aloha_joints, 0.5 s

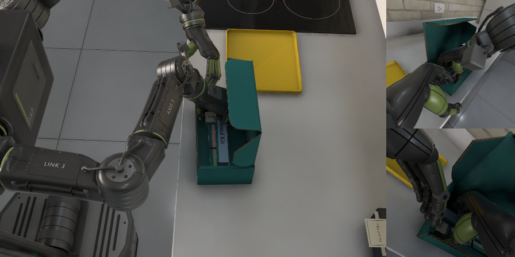R joints 92 12 -90 90 56 -79 78, 538 50 28, 0 4 -100, 100 8 0, 43, tips 15 7 125, 15 85 126, 7 45 65, -10 41 58, -22 42 53. L joints 126 50 -139 103 -9 30 159, 468 117 84, -33 -61 -73, -86 50 -3, 54, tips 15 -12 124, 21 -81 126, 4 -81 125, -13 -82 122, -27 -84 109. Torso joints 331. Base. Camera 506 -711 1023, -2 58 -81, 100 5 0
[2.200, 0.867, -2.430, 1.796, -0.165, 0.525, 2.768, 0.56, 0.015, -0.012, 0.124, 0.021, -0.081, 0.126, 0.004, -0.081, 0.125, -0.013, -0.082, 0.122, -0.027, -0.084, 0.109, 1.606, 0.206, -1.571, 1.572, 0.984, -1.379, 1.361, 0.45, 0.015, 0.007, 0.125, 0.015, 0.085, 0.126, 0.007, 0.045, 0.065, -0.010, 0.041, 0.058, -0.022, 0.042, 0.053, 0.331, 0.000, 0.000, 0.000]

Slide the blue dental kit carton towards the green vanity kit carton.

[2.201, 0.859, -2.439, 1.795, -0.168, 0.528, 2.775, 0.56, 0.015, -0.012, 0.124, 0.020, -0.080, 0.126, 0.004, -0.082, 0.125, -0.013, -0.082, 0.122, -0.027, -0.084, 0.110, 1.655, 0.262, -1.606, 1.586, 1.022, -1.400, 1.289, 0.24, 0.015, 0.020, 0.124, 0.016, 0.068, 0.125, 0.007, 0.043, 0.073, -0.010, 0.040, 0.065, -0.021, 0.039, 0.058, 0.330, 0.000, 0.000, 0.000]
